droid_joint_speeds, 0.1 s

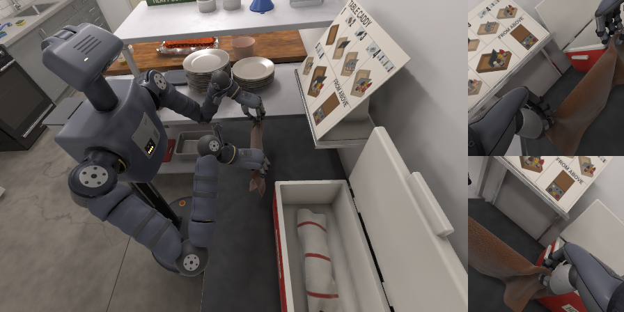R joints 57 25 -58 126 22 -100 60, 505 -36 207, 24 5 -97, 96 16 24, 3, tips 17 40 123, 22 57 126, 4 58 126, -13 51 122, -27 53 109. L joints 22 24 -1 136 32 -101 12, 485 218 207, 24 -6 -97, -94 24 -24, 2, tips 18 -40 123, 22 -58 126, 4 -56 125, -13 -50 122, -28 -52 109. Torso joints 760. Base. Camera 521 -480 848, -14 61 -78, 99 10 -9

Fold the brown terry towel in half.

[0.08, 0.02, 0.08, 0.05, 0.01, -0.08, 0.02, 1.00, 0.000, 0.000, 0.000, 0.000, 0.000, 0.000, -0.002, -0.010, -0.004, 0.000, 0.000, 0.000, 0.000, 0.000, 0.000, 0.16, -0.03, -0.05, 0.05, -0.01, -0.07, 0.05, 1.00, 0.000, 0.000, 0.000, 0.000, 0.000, 0.000, 0.000, 0.000, 0.000, 0.000, 0.000, 0.000, 0.000, 0.000, 0.000, 0.007, 0.000, 0.000, 0.00]
